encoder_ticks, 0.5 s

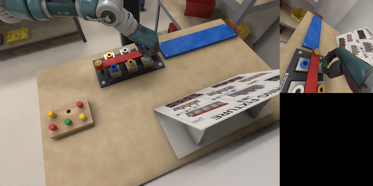R joints 64 66 -75 133 79 -51 -6, 381 -80 941, 3 3 -100, 34 94 4, 11, tips 16 34 124, 24 60 125, 6 61 125, -10 42 56, -22 41 51. Torso joints 699. Base. Camera 757 -259 1386, -43 17 -89, 37 93 0
2773,2803,1196,3563,2946,1465,1977,11,16,34,124,24,60,125,6,61,125,-10,42,56,-22,41,51,699,0,0,2048

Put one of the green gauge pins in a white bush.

2760,2801,1190,3558,2932,1475,1975,0,16,49,119,23,51,122,6,51,121,-10,42,56,-21,41,51,699,0,0,2048
